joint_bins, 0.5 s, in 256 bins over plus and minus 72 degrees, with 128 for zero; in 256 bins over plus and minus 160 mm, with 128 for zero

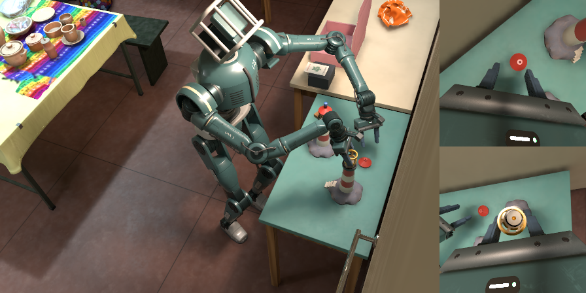R joints 68 -3 -59 66 -139 88 34, 592 70 247, 39 14 -91, 35 -94 0, 48. L joints 73 53 -94 84 -98 47 -2, 567 285 114, 35 -23 -91, -55 -83 0, 54. Torso joints 444. Base. Camera 1083 -965 1713, -50 40 -77, 73 67 -13

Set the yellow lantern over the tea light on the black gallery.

125 129 126 127 127 125 128 93 128 128 128 128 128 128 128 125 128 128 128 128
